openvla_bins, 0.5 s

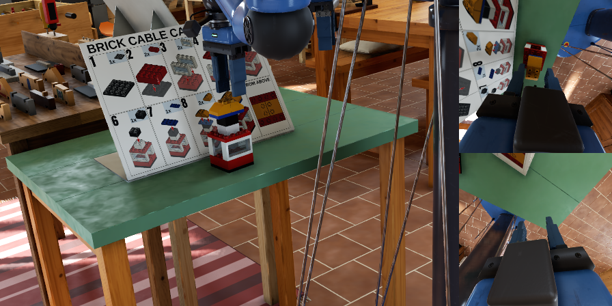R 214 -243 1391, 10 94 34, 28 -35 89, 43. L 2 -129 1253, 9 94 34, 59 22 -78, 43. Base. Camera 460, -10 -94 -34

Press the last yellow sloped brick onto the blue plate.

128 128 128 128 128 128 116 120 131 54 128 128 128 117 128 128 128
